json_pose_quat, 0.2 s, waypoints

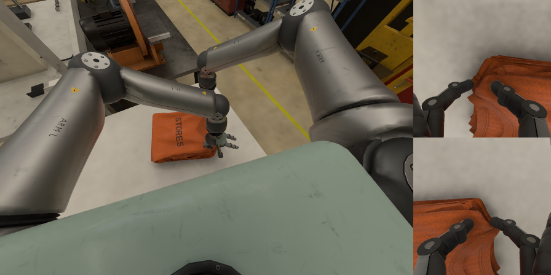R 583 -169 101, 7 -4 -100, -17 -99 3, 23, tips 0 -21 145, 23 99 133, 0 20 147, -23 103 129. L 357 -137 97, 0 -4 -100, 17 98 -4, 23, tips 0 21 145, 23 -102 129, 0 -20 146, -23 -102 129. Base. Camera 116 -20 736, 42 -13 -90, -29 -96 0
{"right": {"position": [0.583, -0.169, 0.101], "rotation": [0.017, 0.996, -0.084, 0.038], "gripper": 0.023, "thumb": [0.000, -0.021, 0.145], "index": [0.023, 0.099, 0.133], "middle": [0.000, 0.020, 0.147], "ring": [-0.023, 0.103, 0.129]}, "left": {"position": [0.357, -0.137, 0.097], "rotation": [0.003, 0.085, 0.996, -0.021], "gripper": 0.023, "thumb": [0.000, 0.021, 0.145], "index": [0.023, -0.102, 0.129], "middle": [0.000, -0.020, 0.146], "ring": [-0.023, -0.102, 0.129]}, "base": [0.000, 0.000, 0.000]}

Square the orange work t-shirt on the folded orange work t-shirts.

{"right": {"position": [0.583, -0.168, 0.107], "index": [0.023, 0.103, 0.128], "middle": [0.000, 0.020, 0.146], "ring": [-0.023, 0.102, 0.129]}, "left": {"position": [0.356, -0.136, 0.111], "rotation": [0.002, 0.085, 0.996, -0.024], "index": [0.023, -0.102, 0.130], "ring": [-0.023, -0.103, 0.129]}}
